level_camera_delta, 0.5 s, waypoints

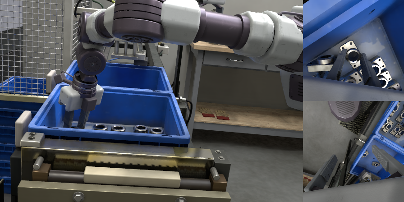R 186 92 1175, 0 100 0, -70 0 -71, 104. L -182 379 936, -20 96 21, 67 -2 74, 39. Camera 1238, 3 28 96, 100 -10 0

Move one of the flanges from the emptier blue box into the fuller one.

R500500500 L500502500500500500515
